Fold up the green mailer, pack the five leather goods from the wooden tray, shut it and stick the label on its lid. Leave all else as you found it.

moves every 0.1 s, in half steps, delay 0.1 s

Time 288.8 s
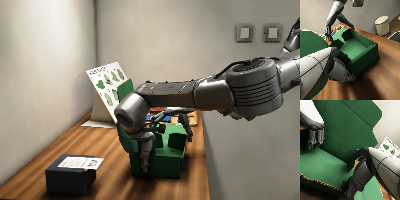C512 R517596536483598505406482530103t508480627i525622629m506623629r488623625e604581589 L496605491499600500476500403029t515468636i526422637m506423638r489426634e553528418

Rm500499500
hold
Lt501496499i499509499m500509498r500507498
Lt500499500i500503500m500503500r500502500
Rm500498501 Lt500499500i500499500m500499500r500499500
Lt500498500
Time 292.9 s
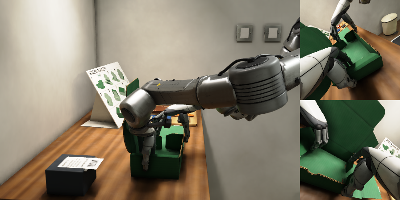C512 R517596536482598505406481529083t511502634i524594639m507610633r489613631e605581589 L497603493499600500486499401051t513483634i525416636m506416635r489416631e554527415

Rt497477497i501522496m500507501r500501500
R502496501t495468498 Lt500498500
hold
Rt499493499m500502500
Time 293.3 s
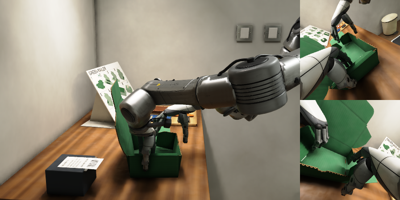C512 R517596536483598505406482530103t509491633i525610636m507612635r489613631e605581589 L497603493499600500486500401051t513483634i525416636m506416636r489416631e554527415

R502496501t500499499i500503498m500502499r500502499 L503498502500498500500t500498500i501501499
R496482502t500496498i500506497m500505498r500505497 L502498501500494500500
R486468504500496500500t499492496i500513494m500508496r500508495 L498498499500490500500t500497499i500502499
R474472508500486500500t499490495i500514493m500510494r500510494 L498498499500486500500
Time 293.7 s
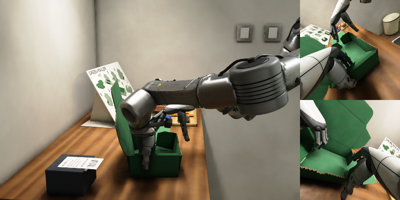C512 R516594537483598505406482529103t508486631i524612635m507616633r489617629e604580589 L497603493500600500489500401050t513483634i525416635m506416636r489416631e554527415

R466486515500478500500t499488494i500513492m500511492r500510494 L497498501500486500500
R462498515500480500500t499492496i501510493r500507495 L497498501500486500500
R462504510499486502500i501508494r500504497 L497498501500486500500t500499500m500500499
R476504505t500496498i500502497
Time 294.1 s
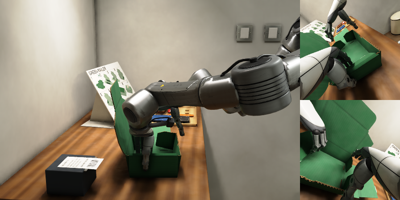C512 R508592539483598503403483516103t507477627i525627626m507628625r489628622e600576593 L495603493500600500500500400048t513481633i525417635m506416636r489416631e555527413

Lt500499501i500500501
Lm500501500
R502498501 Li500500501
hold
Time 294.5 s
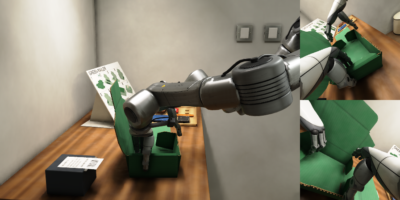C512 R506592539482598502403482515103t507473625i525628625m507629625r489629621e599576594 L495603493500600500502500400048t513481634i525417636m506416635r489416631e555527412

Lt500501500
R502506501
R503516499e499498502
R501520498 Li500500499
R500516500500502500500
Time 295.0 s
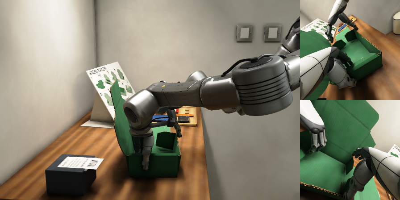C512 R506594539482598502403482515103t507473625i525628625m507629625r489629621e599576594 L495603493500600500502500400049t513482634i525417636m506416635r489416631e555527412

R502514501
R503510502t500501500
R506506501
R506506501
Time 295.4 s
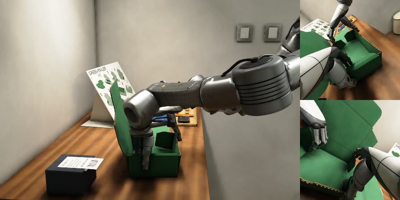C512 R506597539483598503403482516103t507473625i525628625m507629625r489629621e600576594 L495603493500600500502500400049t513482634i525417635m506416635r489416631e555527412

R506506501
R506506501m500498501
R506506501t500498499
R508508502m499495502 Lm500500501
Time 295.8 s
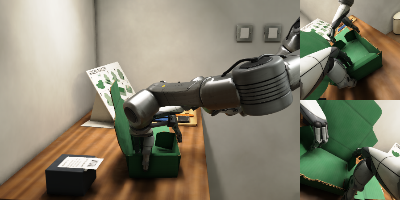C512 R507598538482598503403482516103t507475626i525628625m507632623r489629621e601577594 L495603493500600500502500400049t513482634i525417635m506416635r489416631e555527412

R508508502m499494503
Rt500498499m499492504
hold
Rm500491504
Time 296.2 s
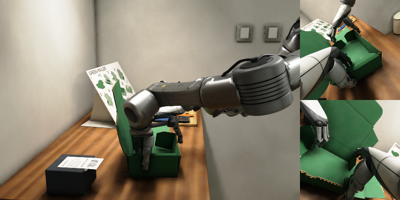C512 R508599538481598503403481515103t507476626i525628625m506633623r489629621e602578594 L495603493500600500502500400049t513482634i525417635m506416636r489416631e555527412

Rm500491504
Rm500490504 Lm501500499
Rm500490504
R503506502499500495500
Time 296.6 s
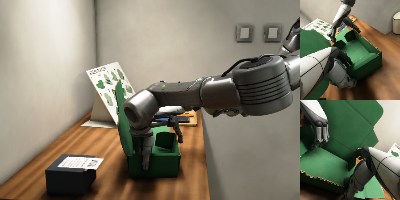C512 R508598538480598503403480515103t507475626i525628625m506631625r489629621e602578594 L495603493500600500502500400049t513482634i525417635m507416636r489416631e555527412

Rm500491503
Lm499500500
Rm501492503
hold
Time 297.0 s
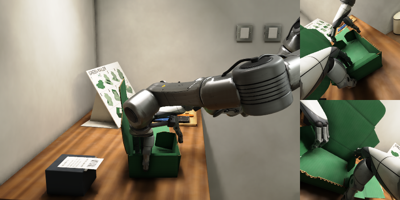C512 R508598538480598503403480515103t507475626i525628625m506628625r489629621e602578594 L495603493500600500502500400049t513482634i525417635m507416635r489416631e555527412

hold
R503508502
R505510503
R506510501
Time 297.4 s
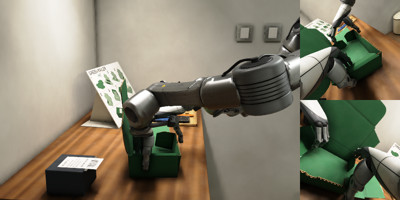C512 R508598538480598503403480515103t507475626i525628625m507627625r489629621e602578594 L495603493500600500502500400049t513482634i525417635m506416635r489416631e555527412

R506510501m500494503
R503508502
hold
Rm500494503
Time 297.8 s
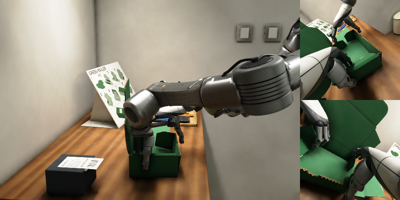C512 R509599538480598503403480515103t507475626i525628625m507628625r489629621e603578594 L495603493500600500502500400049t513482634i525417635m506416635r489416631e555527412

hold
Rt500499501m500495503
Rt501509505
Rt502516507
hold
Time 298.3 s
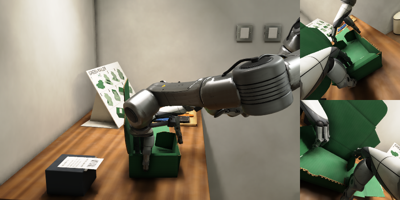C512 R509599538480598503403480515103t507480629i525628625m506628626r489629621e603578594 L495603493500600500502500400049t513482634i525417635m506416635r489416631e555527413

Rt503519505
Rt503520504
Rt502514502 Lt500499499
Rt500503500
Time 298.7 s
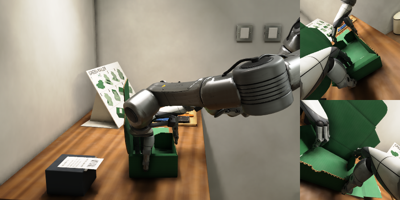C512 R509599538480598503403480515103t510500635i525628625m507629626r489629621e603578594 L495603493500600500502500400050t513483634i525417635m506416635r489416631e555527412

Rt500499500m500493503
Lt500498500
hold
hold
L498500496499496502500t500499500i500501500m500502500r500502500
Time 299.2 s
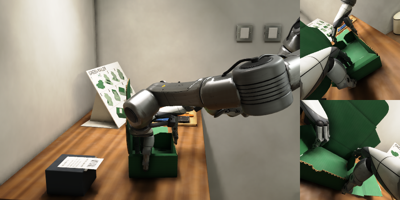C512 R509599538480598503403480515103t510498635i525628625m507629626r489629621e603578595 L495603493500600500502500400050t513483634i525417635m506416635r489416631e555527412

L495504493t500500501i500504500m500505500r500505500
L496508491500496500500t500501500m500499500
L499508490i500504500m500499500r500505500e499500502
L500506488t501491499m500502500
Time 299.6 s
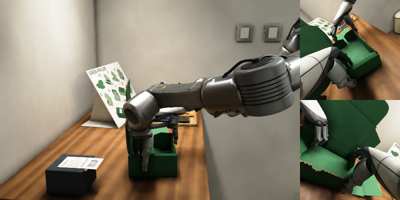C512 R509599538480598503403480515103t510498635i525628625m507629626r489629621e603578594 L494604492500600500504500400048t513483634i525419635m506418635r489420631e556527412

L500502488t501491499
L502502489t500492499m500503500r500501500
L502500492t500495500i499503500m500503500
L501500494t500497500i499504500m500503500
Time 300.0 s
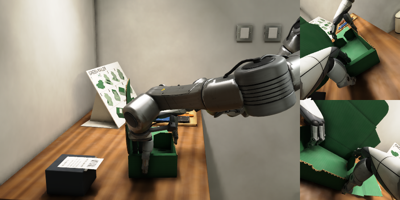C512 R509599538480598503403480515103t510498635i525628625m507629626r489629621e603578594 L494605489500600500504500400038t515475633i525421635m506419635r489421631e556527411

Lt500497500m500504500
Lt500496499i500505499m500504499r500501500
Lt500495499i500506499m500504499r500501500
Lt500494499i500506499m500504499r500502500
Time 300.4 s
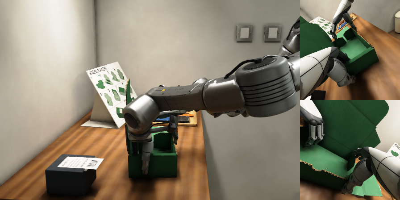C512 R509599538480598503403480515103t510498635i525628625m507629626r489629621e603578594 L494605488500600500504500400031t515471633i524424635m506423635r489422631e557527410

Lt500495499i500505499m500504499
Lt500494499i500505499m500504499r500502500
Lt500494499i500506499m500504500r500502500
Lt500494499i499506499m500504500
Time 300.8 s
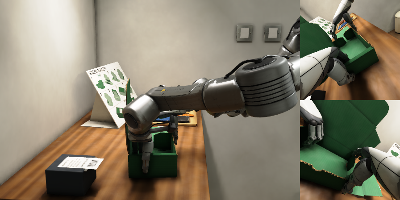C512 R509599538480598503403480515103t510498635i525628625m507629626r489629621e603578594 L494605488500600500505500400020t516464632i525428634m506427634r489424631e557527410

L503500499t500494498i499506499m500504499r500502499
Lt500492498i499507499m500504499r500502499
L502502501t500491497m500504499
L501502503t500491497i500506498
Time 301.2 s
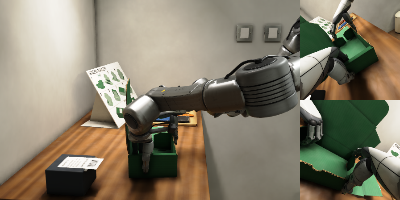C512 R509599538480598503403480515103t510498635i525628625m507629626r489629621e603578594 L494605488500600500505500400011t517460631i524434634m506432634r489427631e557527410

L502502504t500490497i500506499m500503500
Lt499489497i500505499m500503500r500501500
L501502505t500488496i499506499m500503500
Lt500486495i499507498m500504499r500501500
Lt500484494i499508497m500504499r500501500
